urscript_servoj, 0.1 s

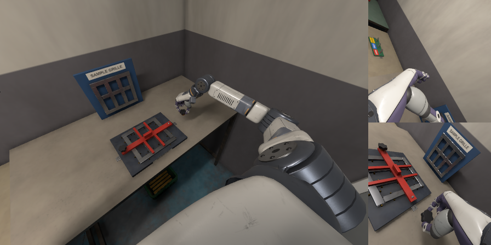R joints 28 57 -24 92 71 -62 -16, 573 -382 113, 0 -1 -100, 88 48 0, 16, tips 15 25 124, 16 67 125, 7 45 63, -10 42 56, -22 42 51. L joints 44 26 -22 135 2 -97 130, 572 183 463, 85 -51 -10, -48 -85 20, 96, tips 15 12 123, 21 -106 124, 4 -106 125, -13 -107 122, -28 -104 102. Torso joints 785. Base. Head -37 48. Camera 113 -47 645, 54 -40 -74, -60 -80 0
servoj([0.4859, 1.0008, -0.4263, 1.6012, 1.2348, -1.0770, -0.2797]) # right
rq_move(213) # right
set_thumb([0.015, 0.025, 0.124]) # right
set_index([0.016, 0.067, 0.125]) # right
set_middle([0.007, 0.045, 0.063]) # right
set_ring([-0.010, 0.042, 0.056]) # right
set_little([-0.022, 0.042, 0.051]) # right
servoj([0.7690, 0.4453, -0.3894, 2.3574, 0.0267, -1.6944, 2.2631]) # left
rq_move(0) # left
set_thumb([0.015, 0.012, 0.123]) # left
set_index([0.021, -0.106, 0.124]) # left
set_middle([0.004, -0.106, 0.125]) # left
set_ring([-0.013, -0.107, 0.122]) # left
set_little([-0.028, -0.104, 0.102]) # left
set_torso([0.785])
set_base([0.000, 0.000, 0.0000])
set_head([-0.6410, 0.8360])

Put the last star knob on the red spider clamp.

servoj([0.5754, 0.8945, -0.4936, 1.5756, 1.2034, -1.1211, -0.3252]) # right
rq_move(254) # right
set_thumb([0.017, 0.041, 0.120]) # right
set_index([0.018, 0.052, 0.121]) # right
set_middle([0.007, 0.044, 0.063]) # right
set_ring([-0.011, 0.042, 0.056]) # right
servoj([0.7683, 0.4458, -0.3884, 2.3582, 0.0280, -1.6933, 2.2628]) # left
set_base([0.000, 0.000, 0.0001])
set_head([-0.6391, 0.8360])
